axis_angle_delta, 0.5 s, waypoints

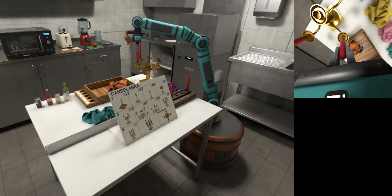R 632 454 324, 0 0 -100, -73 68 0, 20. Base. Camera -337 1586 663, 53 -70 -47, -79 -61 2

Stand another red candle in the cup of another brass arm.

position: 0.0 0.0 -0.2; gripper: 4.3
base: 0.0 0.0 0.0
